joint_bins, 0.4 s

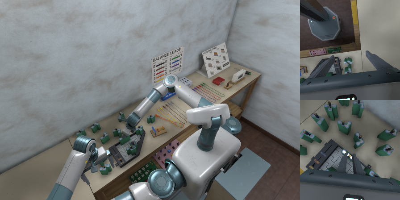R joints 103 0 -112 100 -109 59 79, 593 161 89, 38 22 -90, 50 -87 0, 20. L joints 101 84 -71 136 -67 109 -124, 343 421 256, 0 0 -100, 0 100 0, 128. Torso joints 654. Base. Camera -139 413 1093, 61 -43 -66, -60 -80 -5

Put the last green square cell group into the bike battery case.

137 131 136 128 142 133 118 40 128 128 128 128 128 128 128 255 128 128 128 128
